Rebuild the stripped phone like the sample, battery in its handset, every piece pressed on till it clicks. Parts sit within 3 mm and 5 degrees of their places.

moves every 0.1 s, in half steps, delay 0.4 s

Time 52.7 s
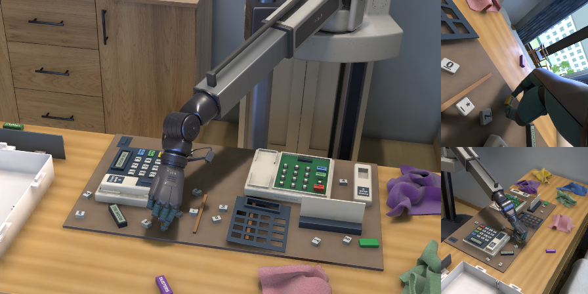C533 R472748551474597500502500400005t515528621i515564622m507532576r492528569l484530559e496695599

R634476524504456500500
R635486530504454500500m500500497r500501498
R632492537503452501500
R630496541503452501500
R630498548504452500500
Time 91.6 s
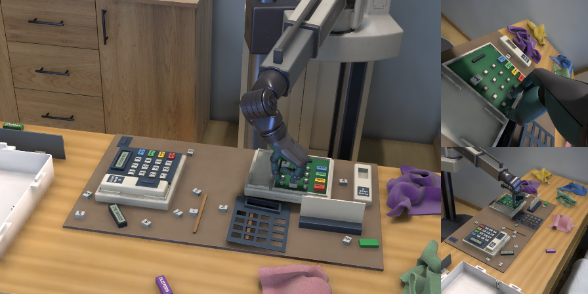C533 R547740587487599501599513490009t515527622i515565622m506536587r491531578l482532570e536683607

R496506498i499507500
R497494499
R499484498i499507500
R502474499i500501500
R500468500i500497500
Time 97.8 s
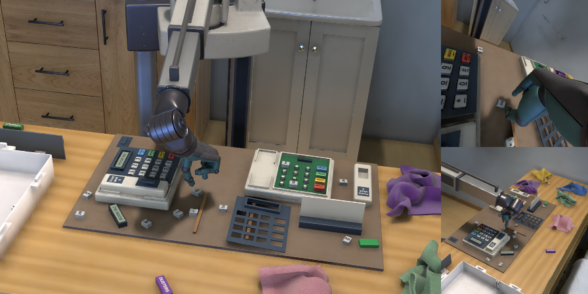C533 R491741584500600500573500568012t515526622i515569623m506536587r491531578l482532570e476687587

R495530503
R497532502
R497530502
R498526501t500501500i500496499
R500518500t500505500i501493499
R499510498i501495499
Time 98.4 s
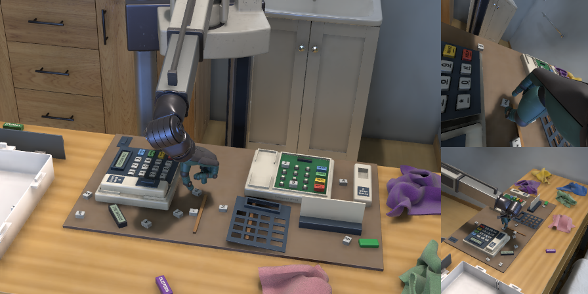C533 R491746585500600500575500566012t515526622i515569623m506536587r491531578l482532570e475691588

R499504498t500504500i500500501
Rt500504500
Rt500504500
Rt500504500i500497500
Rt500504500i500495499
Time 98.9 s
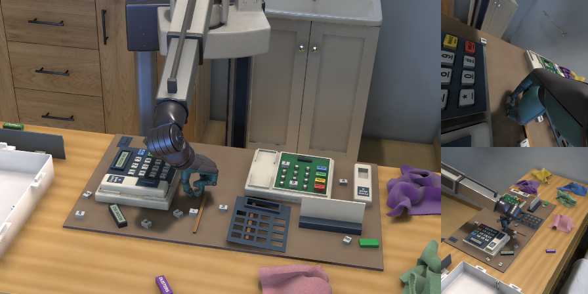C533 R490751585500600500575500566005t515530622i516563622m506536587r491531578l482532570e475695588

Rt500504500i501495499
Rt500501500i500499500
Rt501506497i501495499m500499498r500499498l501500499
Rt501510496i501490498m500498496r501499496l502499496
Rt501511495i502488497m500498496
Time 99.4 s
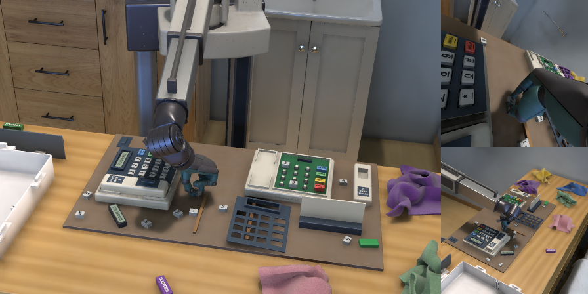C533 R490751585500600500575500566000t515534622i516563622m506536587r491531578l482532570e475695588

R500498500t501510496m500498496r500499496l502499496
R502482499t501511496i502488497m500498496r500499496l501499496
R509462499500504500500m500498496r500499496l501499496
R536446496498518501500m500499496r500499496l501500496
R568442492498532501500m500499496r500499496l501500497
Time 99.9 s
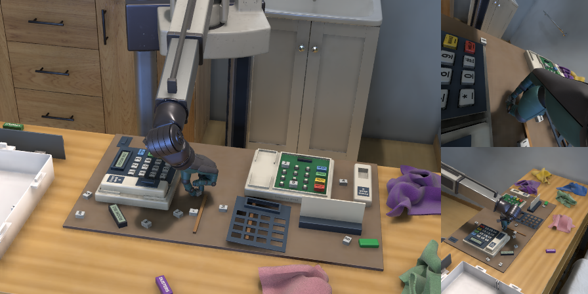C533 R490751585500600500575500566000t515536621i516562622m506534583r492530575l483531567e475695588

R599450487498546501500m500499496r500499496l501500497
R618462485500558500500m500499496r500499496
R629472483500566500500m500499496r500499496l500500498
R628482481497572499500
R621488482497578499500m500500497r500500497l500501499
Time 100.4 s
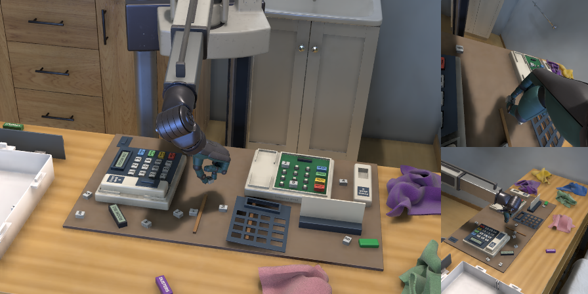C533 R501739584499600499585501553000t515536621i516562622m506532577r492529570l484530560e480686591

R610490487498578501500
R597494493498580501500
R583498497497580499500m500501498r500501498
R569500504497580499500
R555500512500578500500
